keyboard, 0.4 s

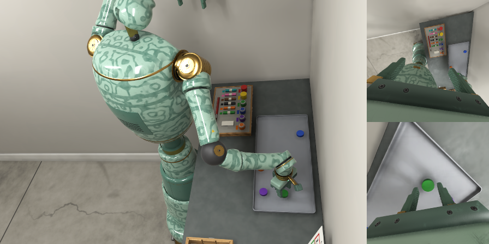R 122 1349 787, -1 100 0, -74 0 -67, 47. L -138 752 1385, 0 100 0, 84 0 -54, 110. Base. Camera 1390, -17 72 68, 97 23 0

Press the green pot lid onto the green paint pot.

R> f4 s1
